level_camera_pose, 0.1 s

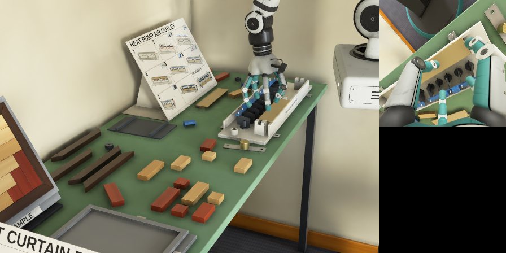R 239 589 1574, 14 99 -6, -89 15 44, 87, tips 0 -24 147, 74 -24 147, 39 52 147, -39 53 147, -69 -22 147. Base. Camera 688, -1 40 92, 100 3 0
R560647643514599494411515544087t500500500i500500500m500500500r500500500l500500500 B500500500

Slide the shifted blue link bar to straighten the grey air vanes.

R552647656507600497411508544088
